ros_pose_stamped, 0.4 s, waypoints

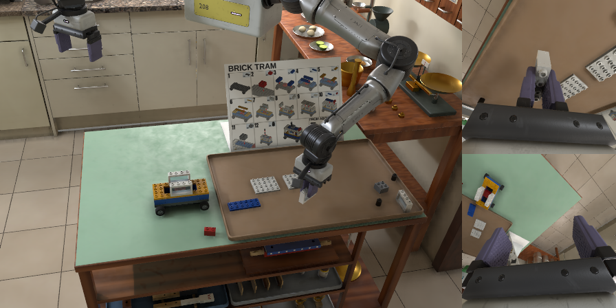R 593 -139 437, 0 0 -100, 0 -100 0, 94. L 403 476 85, 0 0 -100, -28 -96 0, 14. Base. Camera 1385 711 958, -71 -36 -61, -47 88 4
right_pose: {position: {x: 0.5930, y: -0.1395, z: 0.4371}, orientation: {x: 1.000, y: 0.000, z: 0.000, w: 0.001}}
right_gripper: {position: 0.0940}
left_pose: {position: {x: 0.4032, y: 0.4760, z: 0.0853}, orientation: {x: 0.990, y: -0.142, z: -0.002, w: 0.001}}
left_gripper: {position: 0.0143}
base: {forward: 0.0000, left: 0.0000, turn_left: 0.000}

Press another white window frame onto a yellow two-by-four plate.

right_pose: {position: {x: 0.5931, y: -0.1395, z: 0.4371}, orientation: {x: 1.000, y: 0.000, z: 0.000, w: 0.000}}
left_pose: {position: {x: 0.4610, y: 0.3307, z: 0.1044}, orientation: {x: 0.994, y: 0.110, z: -0.003, w: 0.005}}
left_gripper: {position: 0.0003}
